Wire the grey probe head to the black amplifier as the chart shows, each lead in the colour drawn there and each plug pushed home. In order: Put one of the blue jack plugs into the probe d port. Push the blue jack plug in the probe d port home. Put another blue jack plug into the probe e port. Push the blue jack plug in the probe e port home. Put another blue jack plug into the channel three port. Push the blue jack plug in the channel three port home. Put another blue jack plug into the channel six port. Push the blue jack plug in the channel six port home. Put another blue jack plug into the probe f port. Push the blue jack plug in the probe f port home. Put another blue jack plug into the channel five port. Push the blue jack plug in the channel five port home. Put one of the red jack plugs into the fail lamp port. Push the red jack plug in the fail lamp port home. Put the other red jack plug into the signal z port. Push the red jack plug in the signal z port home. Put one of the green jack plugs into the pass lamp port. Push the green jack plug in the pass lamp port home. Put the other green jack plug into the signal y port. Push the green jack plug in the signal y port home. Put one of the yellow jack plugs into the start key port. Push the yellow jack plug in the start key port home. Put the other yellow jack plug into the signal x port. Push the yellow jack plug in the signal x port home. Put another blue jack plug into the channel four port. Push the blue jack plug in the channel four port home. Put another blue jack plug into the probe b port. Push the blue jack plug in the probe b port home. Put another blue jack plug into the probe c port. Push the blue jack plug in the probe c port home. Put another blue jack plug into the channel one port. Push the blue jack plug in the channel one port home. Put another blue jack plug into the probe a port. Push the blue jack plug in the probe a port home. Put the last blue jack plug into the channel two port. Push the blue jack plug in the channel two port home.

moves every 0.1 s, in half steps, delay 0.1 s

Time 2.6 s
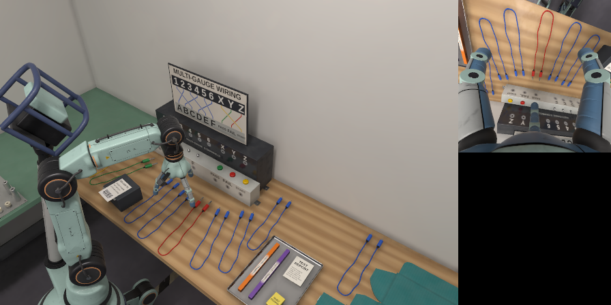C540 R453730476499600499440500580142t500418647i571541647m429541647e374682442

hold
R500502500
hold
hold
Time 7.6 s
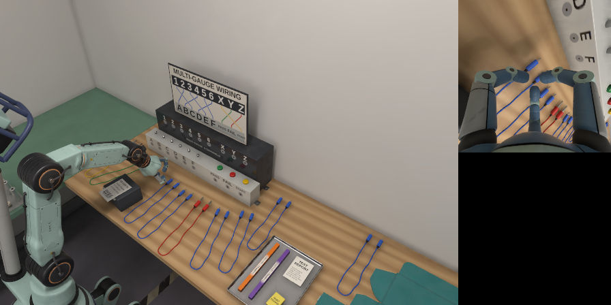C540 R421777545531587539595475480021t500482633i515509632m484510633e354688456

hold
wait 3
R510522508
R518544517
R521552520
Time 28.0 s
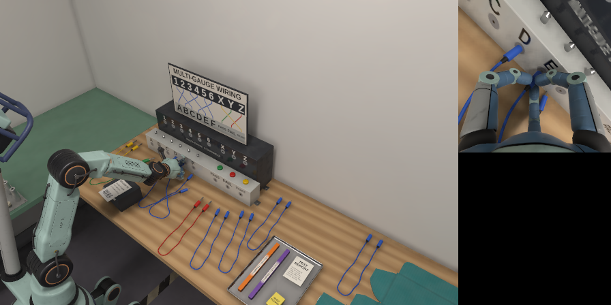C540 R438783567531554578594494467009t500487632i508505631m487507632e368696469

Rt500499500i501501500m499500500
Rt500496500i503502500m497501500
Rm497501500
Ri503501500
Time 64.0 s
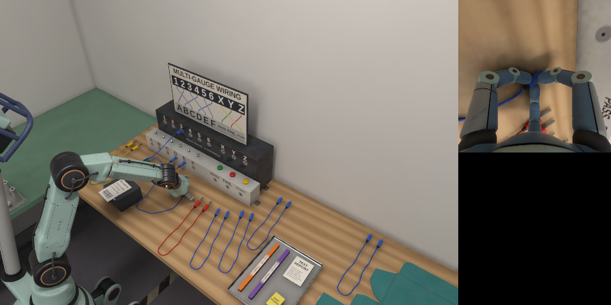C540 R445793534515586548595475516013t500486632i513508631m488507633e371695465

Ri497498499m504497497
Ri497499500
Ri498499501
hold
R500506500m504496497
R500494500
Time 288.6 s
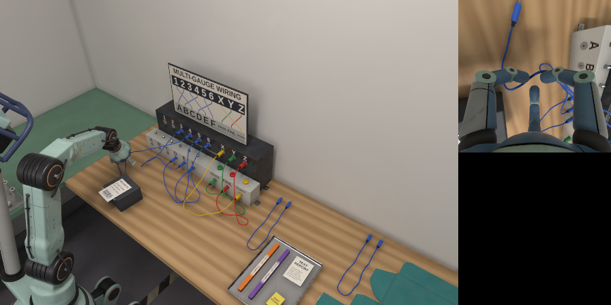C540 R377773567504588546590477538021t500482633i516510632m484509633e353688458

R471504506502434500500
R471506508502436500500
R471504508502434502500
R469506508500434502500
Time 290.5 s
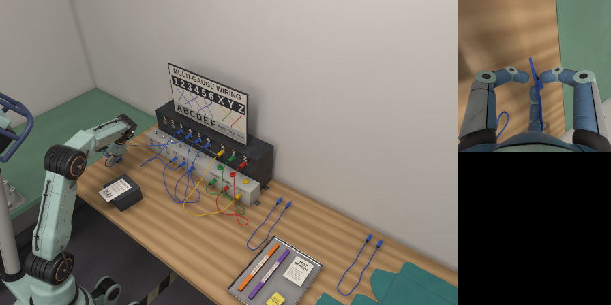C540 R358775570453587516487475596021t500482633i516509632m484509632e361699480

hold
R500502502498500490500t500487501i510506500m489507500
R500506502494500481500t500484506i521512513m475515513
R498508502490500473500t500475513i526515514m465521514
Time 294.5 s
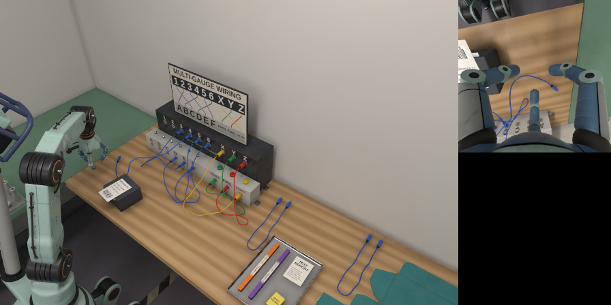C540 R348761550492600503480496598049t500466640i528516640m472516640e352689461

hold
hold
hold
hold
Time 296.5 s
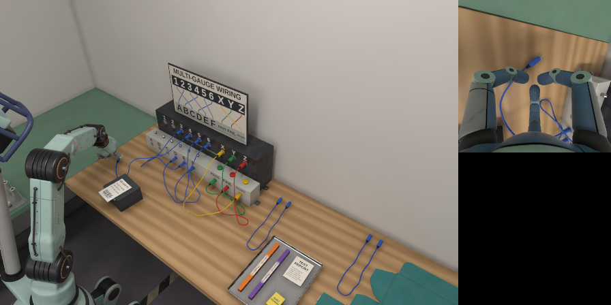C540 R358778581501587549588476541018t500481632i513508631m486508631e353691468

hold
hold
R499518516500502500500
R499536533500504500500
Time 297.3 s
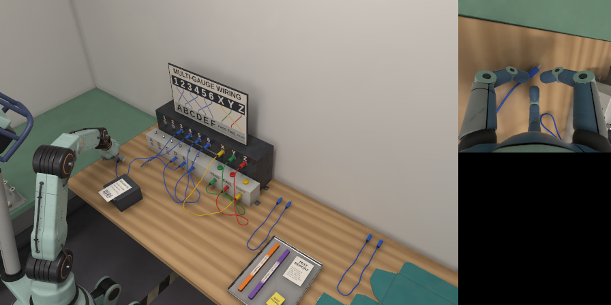C540 R358788589503587550589475538021t500482633i516509633m484509633e354696479

R500526502
R500518500t500506500i496497500m504498500
R500512500
R500506500t500505500i496497500m505498500
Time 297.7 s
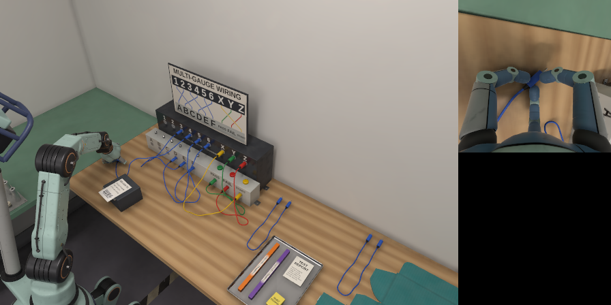C540 R358793589503586550589475538014t500486633i513508633m486508633e354697480

Rt500500499m501500500
R500504500t500503497i496498497m504498497
R500506500i495498497m504497496
R500508500i496498498
Rt500504498m504496497
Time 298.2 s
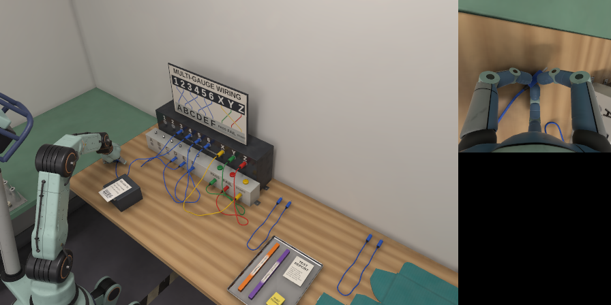C540 R358793589503586551589475538012t500486633i511506631m487508632e354697481

Rt500504497m505495496
Rt500505497
Ri497498499m506494495
R500504498t500506496i496498499
R500490498m507493494
R500476498t500507495i496498499m508492493
R500466498t500508495m509492493
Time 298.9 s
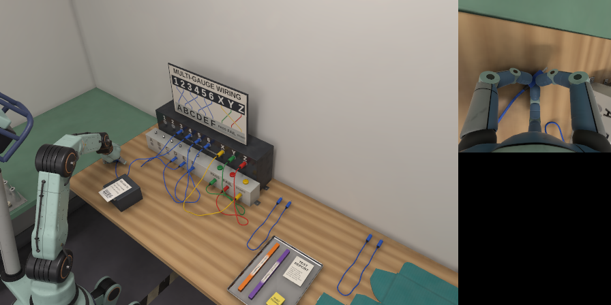C540 R358791589503586550589475538009t500487633i508505630m488508632e354697479

R499460496500502500500t500507495i499500501m508492494
R500448488500506498500i500500501m507492493
R506436478501510496500m507491493
R534436479505518493500
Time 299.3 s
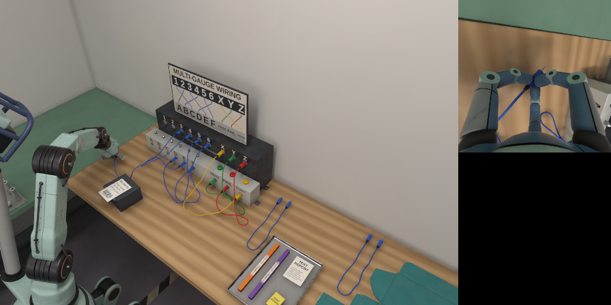C540 R358781587505586550590474535008t500487633i507504629m488508632e353693473

R564452485508528490500
R587474496508534488500t500508494m508490492
R598492502507538484500t500509493i499499501m509489491
R601502505505538483500t500510492i498499500m510488489
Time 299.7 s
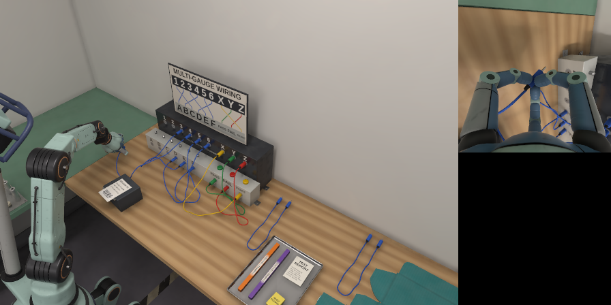C540 R374772585523582552593466514008t500487633i507504629m488508632e354692470

R602504507505538483500m510487489
R594518511503536483500
R582536513501532484500m511487488
R556548515500522488500
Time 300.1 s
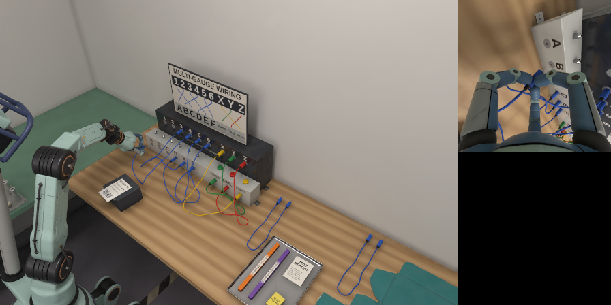C540 R395775586545577545588455489008t500487633i507504630m488508632e356697479

R529548512498512492500i499499501m510487489
R509530506499506496500
Rt500508495i496497497m510494494
R500502500
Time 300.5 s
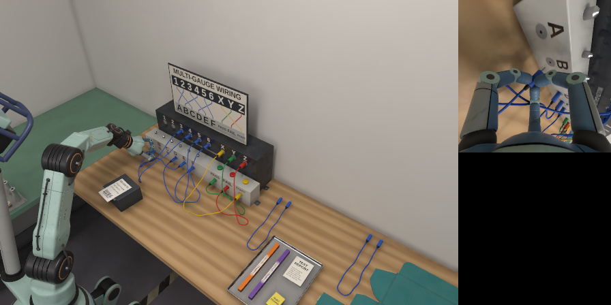C540 R401783588552575540585451481008t500486633i507504630m487507632e357700484

hold
hold
hold
Ri498499501m508493494
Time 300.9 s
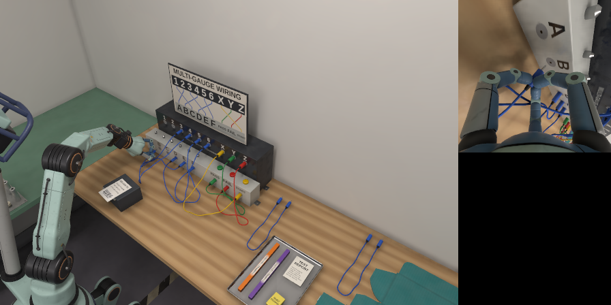C540 R401783588553575540585451481006t500487633i505502627m489509633e357700484

Rt500507496i499500501m507493494
hold
R504500501m507493495
R511500506i500500502m506494495
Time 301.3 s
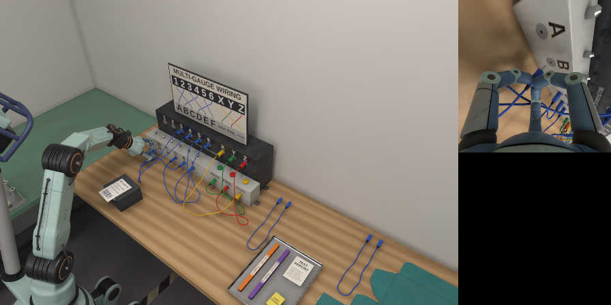C540 R401783588553575540585451481005t500487634i505502627m489509633e357700484

R517502511t500506496
R514502509i500501502
R510500508i501501502m505494496
R506500507t500506497
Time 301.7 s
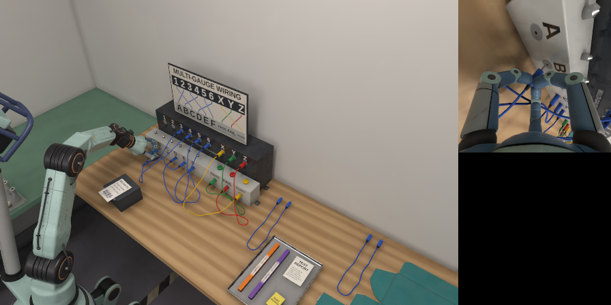C540 R404783590553575540585451481005t500487634i505503628m489509634e358701486

R504500507t500505497
R503500505m505495496
R503500504504500497500
R503500504511502492500m505495496
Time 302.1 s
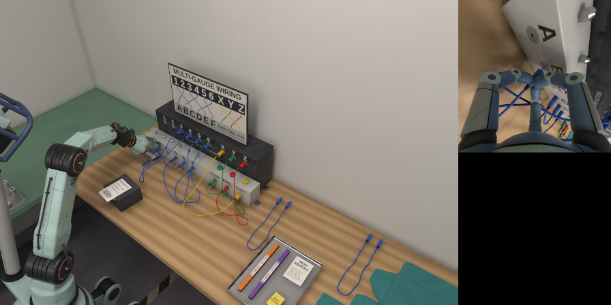C540 R405783591553575540585450481006t500487634i505503628m489509634e358702487

R501500506516502488500t500506496
R501500506521504485500
R501500506523504483500
R501500506519502486500
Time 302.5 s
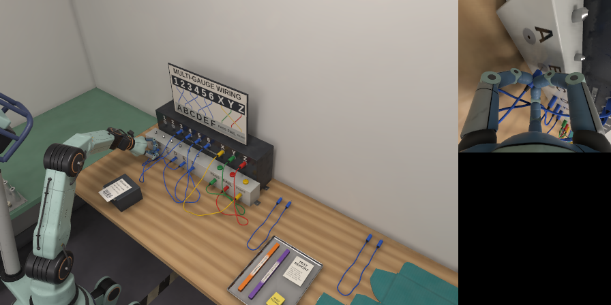C540 R405783592560564547579446473006t500487634i505503629m489509634e357701486

R501500506514502491500
hold
hold
hold
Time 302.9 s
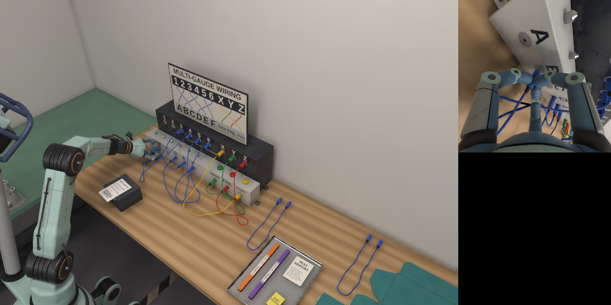C540 R405783593564557552576444467007t500487634i506503630m489509634e357701486

R500500502
R498500500m505494496
R498498500t500503497i502501501m503495497
Rt500498498i506503502m499498498
Rt500495499i509505503m496499499
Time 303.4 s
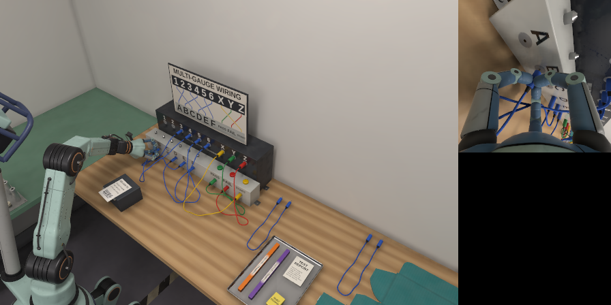C540 R405782593564557552576444467007t500487634i507504630m489509634e357701486

Rm496500499
Rt500497500m496500500
Rm498500500
hold
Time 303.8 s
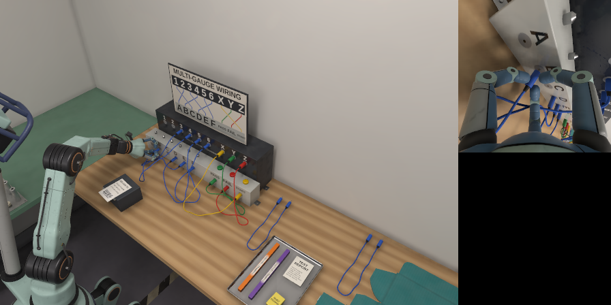C540 R405782593564557552576444467019t500482633i515509633m485509633e357701486

hold
R494502493496496501500
R489502488494492501500
R488504484494490501500
R491508486494490501500
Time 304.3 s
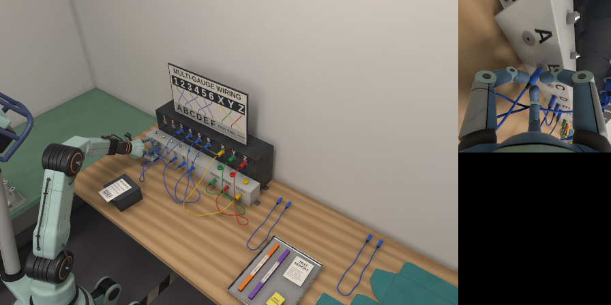C540 R403783591562558553577443472019t500482633i515509633m485509633e356699484

R494506491496494501500
hold
hold
Rt500506500i495497500m504498500
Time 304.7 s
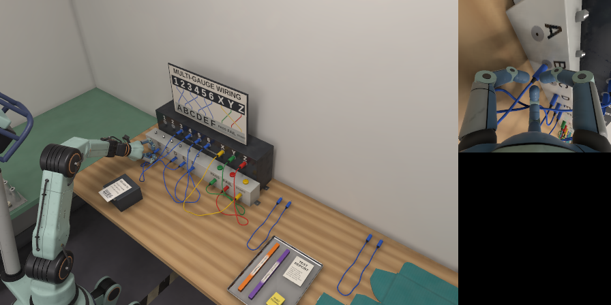C540 R402784589560560554579443476019t500482633i515509633m485509633e356699482

hold
Rt500505500i495497500m504498500
Rt500505500i495497500m504498500
Rt500504500i495497500m504497500
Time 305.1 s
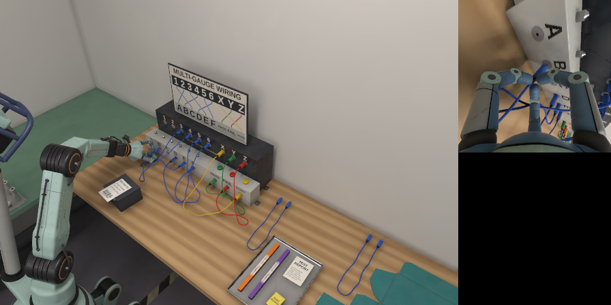C540 R402784589560560554579443476007t500489633i510506633m489506633e356699483

Rt500505500i499500499m504497500
Rt500501499i498499498m501499499
Rt500505496i493496495m507496495
Rt500508494i489494493m510494492
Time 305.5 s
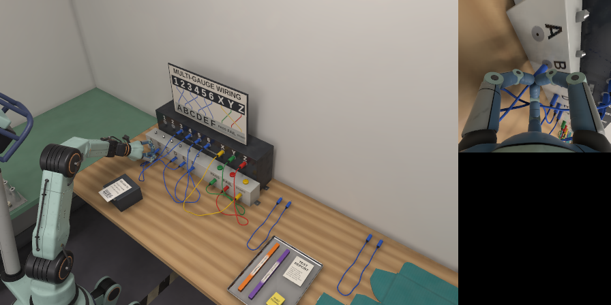C540 R402784589560560553579443476003t500491633i507504632m491506633e356699483

Rt500506496i494496496m507495495
Rt500506496i495497497
Rt500507495i494496495m509494493
Rt500508494i492495494m510493492
R500496502
R502494502
R505494505t500509494m511493492
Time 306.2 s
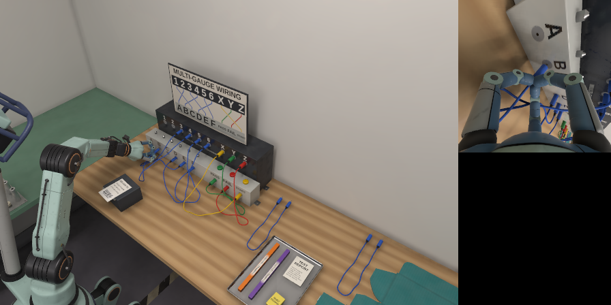C540 R402783589560560553579443476001t500491633i505503631m491506633e356699482

R506498509t500510493i491494492m512492490
R508500511t500511492i490494491m513492489
R511500512i489493491m514491488
R511500512
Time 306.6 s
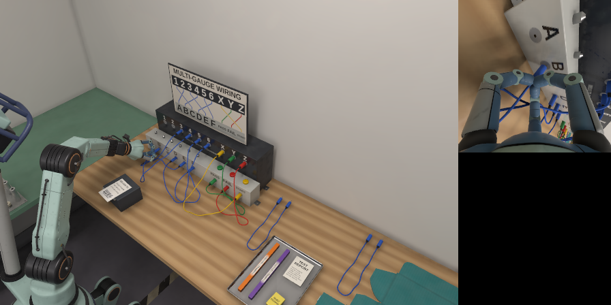C540 R403783590560560553579443476001t500491633i504503631m491506633e357699483

R511500514
R513502516
R513502514
R511500512
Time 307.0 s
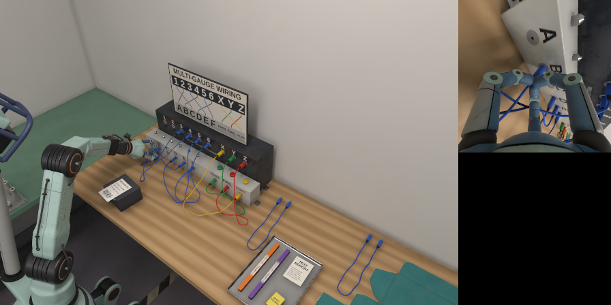C540 R404783591559560553579443476001t500490633i504503630m490505633e357700484

hold
hold
R503500505
R498498500500500500500i490494492m515493489
Rt500508494i495497495m510495492
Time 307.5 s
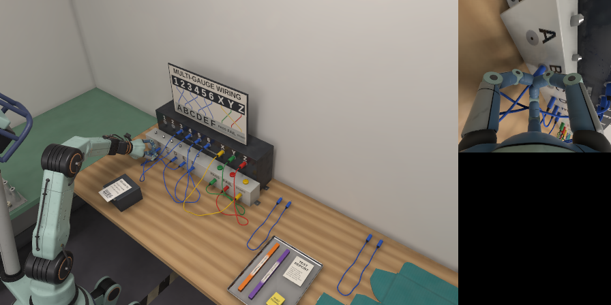C540 R404783591560560553579443476001t500490633i504503630m490505633e357700484

Rt500500497i503501499m502499496
Rt500494499i509505502m497502499
Rt500493500i509505503m496503500
Rt500494501m495503501
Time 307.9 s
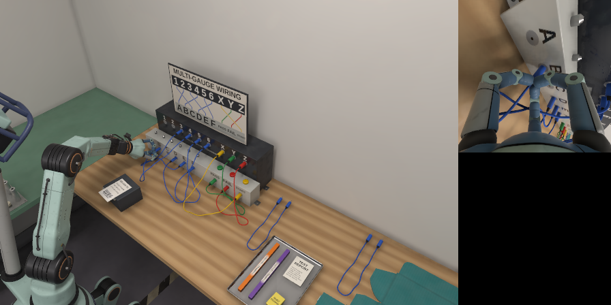C540 R404783592559560553579443476007t500487632i509505631m489506632e357700484

Rt500498501m497502501
Rm499500500
R498500498t500498500i503501500m498501500
R494494493
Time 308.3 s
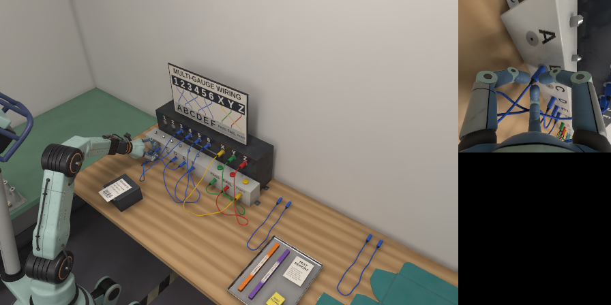C540 R403783592559560553579443476016t500484633i513508633m486508633e357700484

R489486488
R482470481i501501500
R472452475498500502500
R464432467
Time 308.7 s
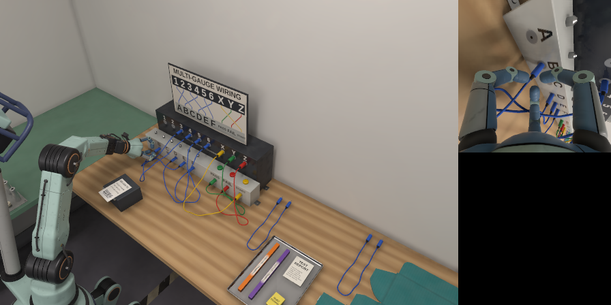C540 R400778588559560553579443476020t500482633i516509633m484509633e355696478

R463420459499500504500
R476418446499500506500
R499422437498500509500
R535446433496500509500
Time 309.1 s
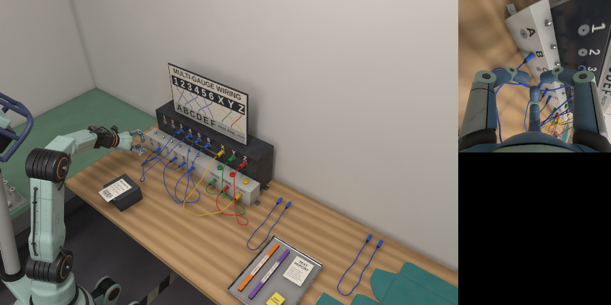C540 R394761578557562553581446477021t500482633i516509633m484509633e353689461

R566468433496502511500
R583486436496502511500
R589494438496500509500
R590498440496500509500
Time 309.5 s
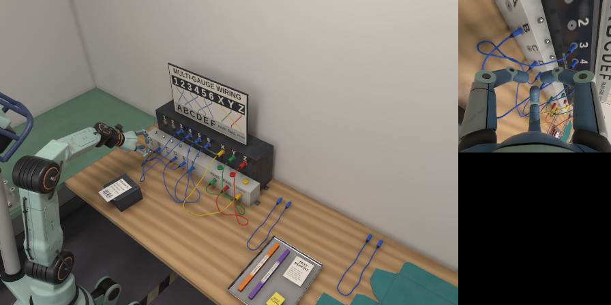C540 R408755564552568551585452478021t500482633i516509633m484509633e351686451

R590498440496502509500
R588498441496502509500
R590500440496502509500
R590500442494500509500
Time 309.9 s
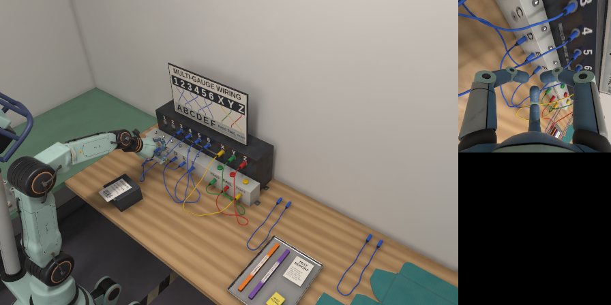C540 R428755551547573549588458478021t500482633i516509633m484509633e350686451

R590500442494500509500
R588498443495502507500
R590500440495502507500
R588500443494502509500
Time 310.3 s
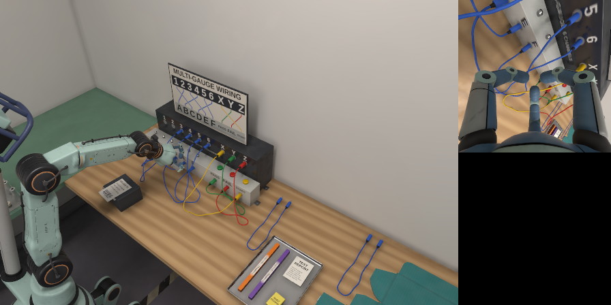C540 R448755538542578547591464479021t500482633i516509633m484509633e355688456

R585500446493502508500
R570500455495502505500
R552500465497500505500
R527500482498500502500
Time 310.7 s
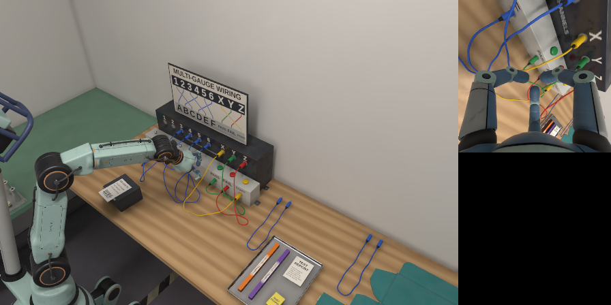C540 R464755527537582543593469480021t500482633i516509633m484509633e365691460

hold
hold
R500500500
hold
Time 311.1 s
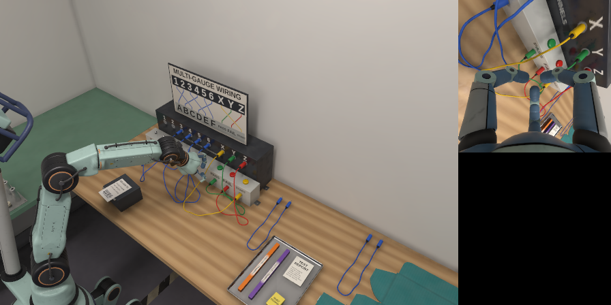C540 R466755526537582543593469480021t500482633i516509633m484509633e366692460

B500497500
B501493500
B502487500
B503482500
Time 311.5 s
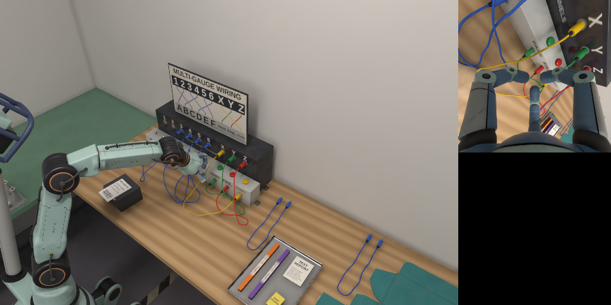C540 R469755524537582543593469480021t500482633i516509633m484509633e368692458

B504478500
B505474500
B505471501
B505468501
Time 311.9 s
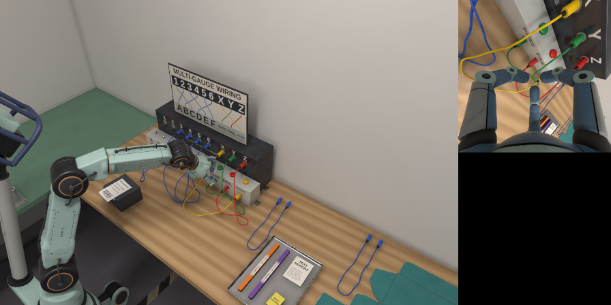C540 R478755519537582543593469480021t500482633i516509633m484509633e378692453

B506465500
B506464500
B506463500
B506464501
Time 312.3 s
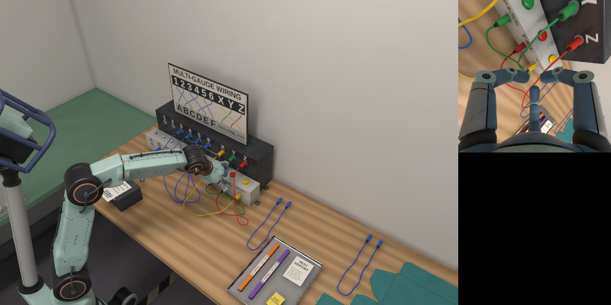C540 R492755511537582543593469480021t500482633i516509633m484509633e391692445

B506464501
B506466500
B505469500
B504473500
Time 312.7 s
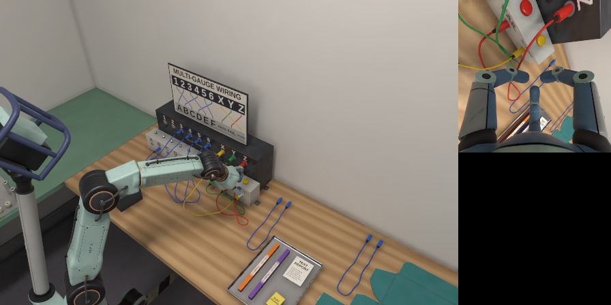C540 R505755504537582543593469480021t500482633i516509633m484509633e405692438

B504476500
B504480500
B503484501
B502489501
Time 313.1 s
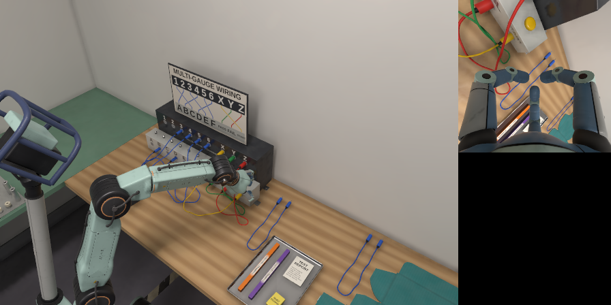C540 R513755500537582543593469480021t500482633i516509633m484509633e413692433

hold
hold
hold
hold
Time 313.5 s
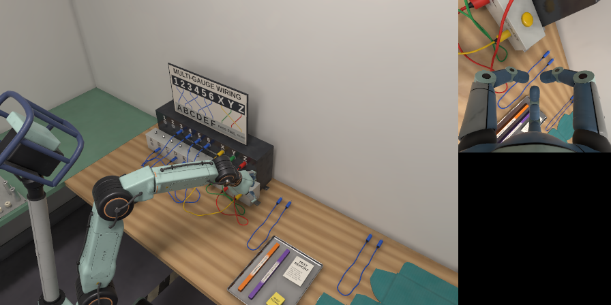C540 R514755499537582543593469480021t500482633i516509633m484509633e414692433

hold
hold
R504502501
R525510503
R552518505498500502500
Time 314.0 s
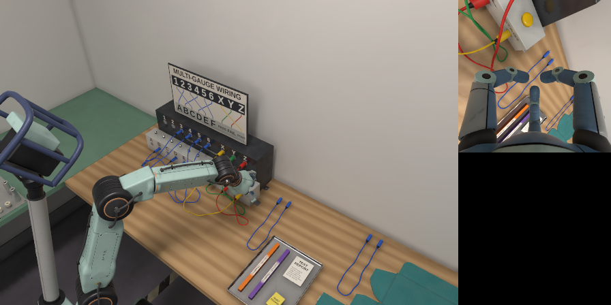C540 R515755499537582543593469480021t500482633i516509633m484509633e416693434

R577528508497502505500
R590534512497502507500
R599538512497502505500
R599540512497502505500
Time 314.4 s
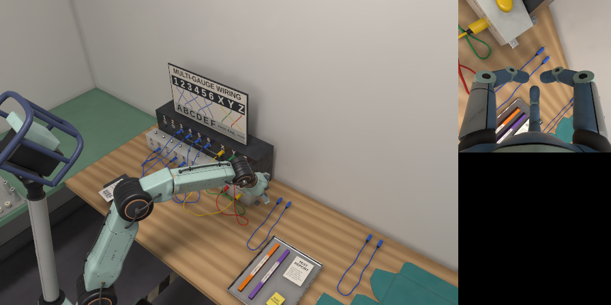C540 R532761501533585541594473480021t500482633i516509633m484509633e434704440

R587550515
R569560518500500502500
R544558517
R524550515500502500500
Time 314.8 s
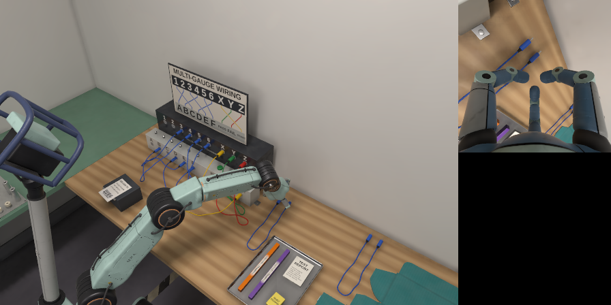C540 R549773504531587539595475480021t500482633i516509633m484509633e451720445

R508528509
hold
hold
hold
